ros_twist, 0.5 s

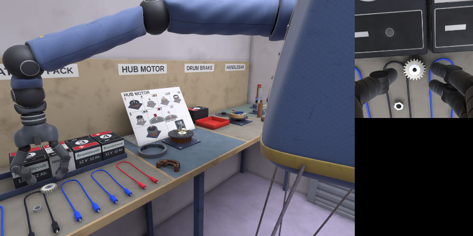R 763 362 57, 1 0 -100, -35 -94 0, 51, tips 0 -38 176, 15 36 178, -15 36 178. Base. Camera 89 565 386, 56 -79 -25, -82 -58 -2

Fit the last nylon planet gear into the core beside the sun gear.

twist: {linear: {x: -0.002, y: 0.001, z: -0.054}, angular: {x: 0.01, y: 0.01, z: 0.00}}
gripper: {position: 0.050}
thumb: {thumb_x: 0.000, thumb_y: 0.004, thumb_z: 0.000}
index: {index_x: 0.000, index_y: -0.005, index_z: 0.000}
middle: {middle_x: 0.000, middle_y: -0.004, middle_z: 0.000}
cmd_vel: {linear: {x: 0.000, y: 0.000}, angular: {z: 0.000}}
